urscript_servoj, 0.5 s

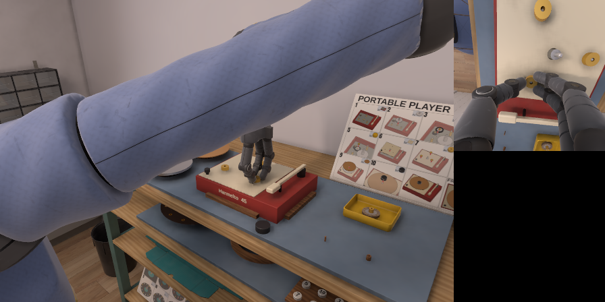R joints 117 38 -111 114 -78 17 160, 694 -183 89, -1 1 -100, 100 7 -1, 12, tips 0 -17 176, 15 17 177, -15 18 178. Torso joints 569. Base. Camera 29 -657 506, 69 61 -39, 65 -76 -3
servoj([2.0362, 0.6696, -1.9368, 1.9930, -1.3581, 0.3048, 2.7947])
rq_move(235)
set_thumb([0.000, -0.017, 0.176])
set_index([0.015, 0.017, 0.177])
set_middle([-0.015, 0.018, 0.178])
set_torso([0.569])
set_base([0.000, 0.000, 0.0000])

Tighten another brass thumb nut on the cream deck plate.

servoj([2.1102, 0.6452, -2.0427, 1.9994, -1.2757, 0.3339, 2.1921])
rq_move(220)
set_thumb([0.000, -0.022, 0.176])
set_index([0.015, 0.021, 0.177])
set_middle([-0.015, 0.023, 0.178])
set_base([0.000, 0.000, -0.0002])
